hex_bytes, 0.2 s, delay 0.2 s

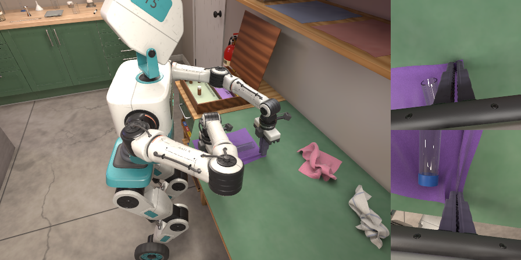R 49 793 663, -1 100 0, 33 0 -94, 2. L 304 793 752, 8 100 4, 34 1 -94, 6. Base. Camera 812, -1 66 75, 100 1 0

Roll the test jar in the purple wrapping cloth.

8047D57AC7CA7ED7E3FFF80C7D47AD7A87F67F8F7C800800800
